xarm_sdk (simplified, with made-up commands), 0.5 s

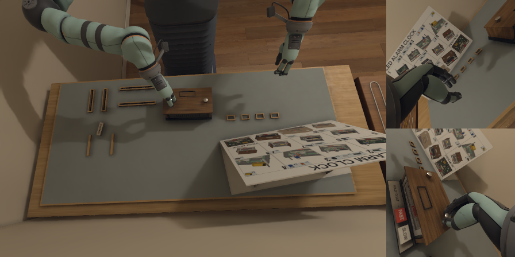R 544 -51 103, 1 0 -100, 88 48 0, 6, tips 13 30 104, 20 49 105, 5 49 105. L 466 322 136, 0 0 -100, -100 9 0, 21, tips 13 -22 105, 20 -56 106, 5 -56 105. Base. Camera 813 46 682, -27 -3 -96, 5 100 -5
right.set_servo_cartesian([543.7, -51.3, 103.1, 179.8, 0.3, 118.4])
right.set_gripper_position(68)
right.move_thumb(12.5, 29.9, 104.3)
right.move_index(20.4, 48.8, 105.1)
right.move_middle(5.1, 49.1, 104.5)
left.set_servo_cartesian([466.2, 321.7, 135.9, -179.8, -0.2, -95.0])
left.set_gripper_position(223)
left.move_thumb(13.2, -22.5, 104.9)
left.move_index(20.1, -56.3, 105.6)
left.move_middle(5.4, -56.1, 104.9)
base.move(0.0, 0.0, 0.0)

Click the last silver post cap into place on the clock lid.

right.set_servo_cartesian([542.5, -51.2, 98.7, 179.8, 0.3, 118.4])
right.set_gripper_position(0)
right.move_thumb(13.2, 39.6, 101.4)
right.move_index(19.2, 43.8, 103.5)
right.move_middle(5.1, 45.6, 103.2)
left.set_servo_cartesian([466.2, 322.0, 135.7, -179.7, -0.2, -95.1])
left.set_gripper_position(224)
left.move_thumb(13.1, -22.5, 104.9)
left.move_index(20.1, -56.2, 105.6)
left.move_middle(5.8, -55.6, 104.8)
base.move(0.1, 0.0, 0.0)
